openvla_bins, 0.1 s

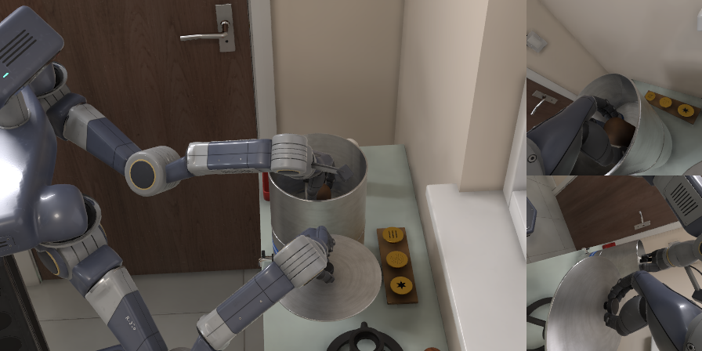R 117 180 1636, 52 49 70, -34 -64 69, 24, tips 15 27 124, 23 64 125, 6 66 125, -10 43 56, -22 41 51. L 118 39 1793, 5 72 70, -41 65 -64, 56, tips 15 -11 124, 24 -82 125, 6 -82 125, -10 -40 65, -21 -39 60. Base. Camera 1569, -5 -72 -69

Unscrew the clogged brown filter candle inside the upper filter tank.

128 128 128 128 128 128 24 128 128 128 128 128 128 128 128 128 128 128 128 128 128 128 128 128 128 129 149 149 148 128 128 128 128 128 128 128 128 128 128 128 128 128 128 128 128 128 128
